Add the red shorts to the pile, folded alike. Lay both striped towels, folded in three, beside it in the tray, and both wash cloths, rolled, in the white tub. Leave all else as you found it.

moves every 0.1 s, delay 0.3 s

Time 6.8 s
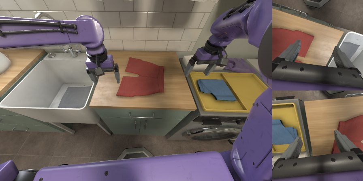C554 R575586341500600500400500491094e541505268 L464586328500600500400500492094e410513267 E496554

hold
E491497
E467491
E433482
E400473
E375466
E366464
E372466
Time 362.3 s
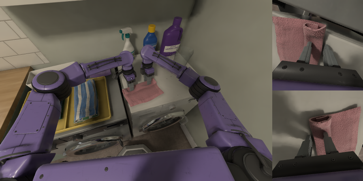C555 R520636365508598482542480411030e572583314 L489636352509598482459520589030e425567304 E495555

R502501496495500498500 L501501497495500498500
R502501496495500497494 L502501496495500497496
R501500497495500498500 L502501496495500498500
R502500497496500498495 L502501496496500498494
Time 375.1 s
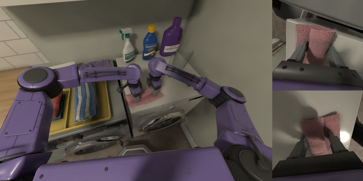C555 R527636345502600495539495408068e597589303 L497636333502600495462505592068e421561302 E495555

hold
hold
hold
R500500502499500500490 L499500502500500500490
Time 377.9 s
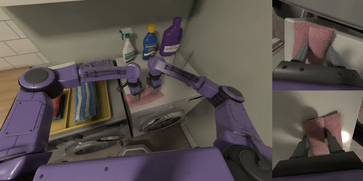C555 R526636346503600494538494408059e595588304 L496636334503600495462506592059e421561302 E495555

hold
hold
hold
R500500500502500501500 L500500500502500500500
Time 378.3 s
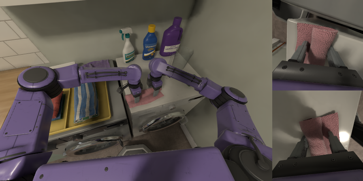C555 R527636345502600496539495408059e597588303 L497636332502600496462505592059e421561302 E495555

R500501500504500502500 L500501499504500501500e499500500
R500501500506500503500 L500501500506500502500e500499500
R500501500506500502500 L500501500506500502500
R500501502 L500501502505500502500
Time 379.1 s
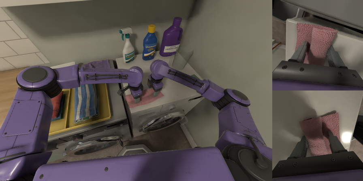C555 R527637345499600503539503408059e599590301 L497636333499600503462497592059e422560302 E495555

R497501514e492504504 L497502514
R497501517 L496502517
R496501519 L496502519
R496502518 L496502519
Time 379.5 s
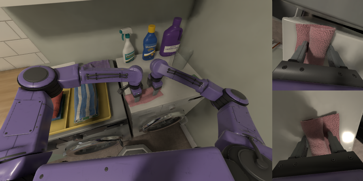C555 R526637349499600502539503408059e597590303 L496636337499600503462497592059e422560303 E495555

R496502516 L496502516
R497501511 L497502511
hold
hold
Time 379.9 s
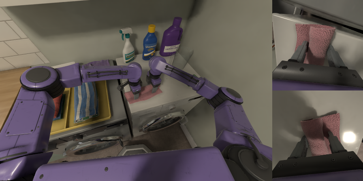C555 R525637354499600502539503408059e594590305 L495636341499600503462497592059e423561303 E495555

R500502501
hold
hold
R501501500499500500500 L500501500499500500500
R501500498497500499500 L501501498497500499500e498506500
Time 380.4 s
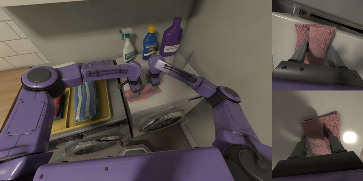C555 R525637355499600503539503408059e593590305 L495636343499600503462497592059e423561303 E495555

R502500496495500498500 L502500496494500498500
R502499494493500497494 L502499494493500497495
R503497493496500498500 L502498493
R503496494500500500490 L502497493500500500490
R503497495505500502490 L502497494505500502490
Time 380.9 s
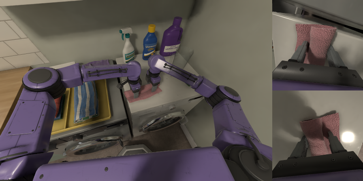C555 R525636354501600497539497408052e592589305 L495636341501600497462503592054e423563303 E495555

R502497496509500504497e515507489 L502497496510500504490
R501498496512500505500e518509486 L502498497513500505500
R501498497514500506494e519510484 L501498498514500506497
R501498498514500506500 L501498498514500506500
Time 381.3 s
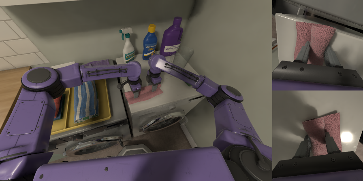C555 R526635352500600501539501408041e595589304 L496635339500600501462499592039e423561302 E495555

R501498498514500506497 L501498498514500506497
R500498499514500506500 L501498498514500506500
R500499498514500505497 L500498498514500505497e508490499
R500499498512500505500 L500498499512500505500
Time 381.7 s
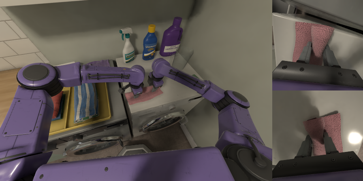C555 R526635351493598517538518409033e601592299 L496635339493598517462482591033e425556302 E495555

R500499499509500504500 L500499499509500504500
hold
R500500500503500501500 L500500500503500501500
R500500500
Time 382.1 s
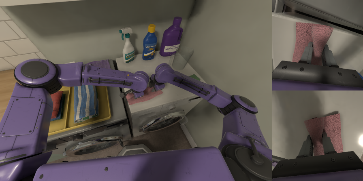C555 R527634351487594530536533413030e606593294 L497634338488594531464467587030e427553302 E495555

hold
hold
R501500498498500500500 L501500498498500500500
R502500496497500499503 L501500496497500499503
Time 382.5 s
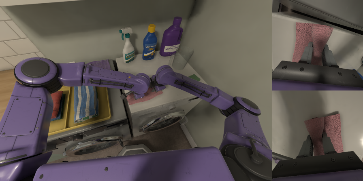C555 R527634351486593533536536414030e607593293 L497634338487593533464464586030e428552302 E495555

R503499494495500498500 L502499494495500498500
R503499492494500497500e497499503 L503499492494500497500
R503498491493500497500e497499503 L504498491493500497500
R503498490493500497500 L504498490493500497500
R504499490493500497500 L504498490493500497500
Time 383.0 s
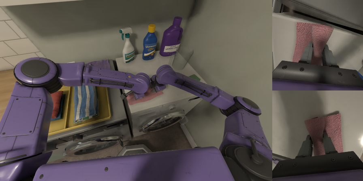C555 R527634349488595529537531412033e607592294 L497634336488595529464469588030e427552302 E495555

R504499490493500497500 L504499490493500497500
R504499491494500497500 L504499491494500498500
R503499493495500498500 L503500493495500498500
hold
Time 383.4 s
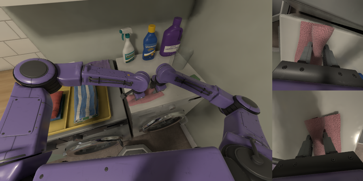C555 R528634346491597522537524410033e606592295 L498634334491597522463476590033e426553302 E495555

hold
R500500499 L500500499
hold
hold
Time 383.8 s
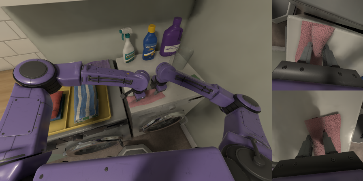C555 R529633344493598517538518409033e606591295 L499633331493598517462482591033e426554302 E495555

R499500502499500500500 L499500502
R498501505 L497501505499500500500e497506501
R496502510498500499500 L495502510498500499500
R494502513498500499500 L494502513497500499500
R493502515497500498500 L494502516497500499500
R493502515497500498500e484504511 L494502516497500499500
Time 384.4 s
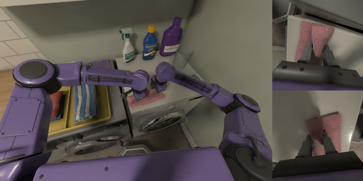C555 R529634346493599516538517409033e605591296 L499634333494599516462483591033e425555302 E495555

R494502516496500498500 L494502516497500498500
R493502516496500499500 L493502516496500498500
R493501518496500498500 L492502517496500498500
R492501518496500498500 L492502519495500498500
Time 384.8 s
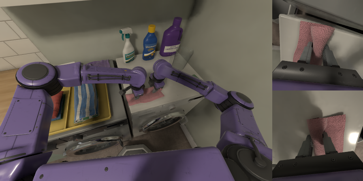C555 R527635350495599512538513408033e600591300 L497634338495599512462487592033e424557302 E495555

R492501519495500498500 L492501519495500498500e498511501
R493502517495500498508 L493501517495500498508
R495502513495500498500 L495502512495500498500
R497502507495500498530 L497502507495500498525
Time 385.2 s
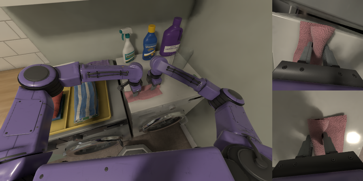C555 R525635356497600507538508408033e593590304 L495635343497600508462492592033e423560303 E495555

R499501502495500498500 L499502502494500498500
R500501499495500498513 L500501499494500498512
R501501498495500498500 L501501497495500498500
R501502497496500498500 L501501497497500498500
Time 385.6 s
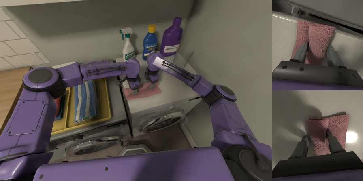C555 R523636360500600500539500408064e588589307 L493636347500600501462499592065e424563303 E495555

hold
hold
hold
hold
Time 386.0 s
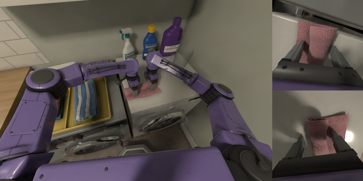C555 R523636359502600495539495408077e587588308 L493636346502600496462504592077e424564303 E495555

R501500499500501500500
R501500497500501500504
R501500496 L500500499500501500500
R501500495501501501500e504505497
R502500495501502501500 L500500499500502500500
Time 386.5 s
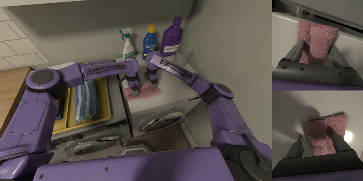C555 R523636359502600495538495408080e587588308 L493636346502600496462505592077e423564303 E495555

R502500494501502500505 L500500499501502500500
R502500495501502500500 L500500498501502501500
R501500494501502500500 L500500498501502501500
R501501495501502501500 L500500498502502501500
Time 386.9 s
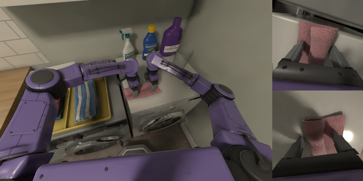C555 R524636357501600496536496407086e589589307 L493636346502600496464505593077e423564303 E495555

R502501495502501501494 L501501498502501501496
R502501496503501501500 L501501497503501501500
R502501496504500501488 L501502497504500501492
R501501495503500501500 L501501496
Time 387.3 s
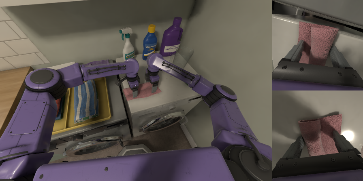C555 R524637355501600498535497406085e590590306 L493636345501600498466502594073e423563303 E495555

R502501495502500501494 L501501495502500501493
R502501495502500501500 L502501495502500501500
R502500496503500501495 L502501496504500501496
R501499496504500502500 L502500496505500502500e498498499
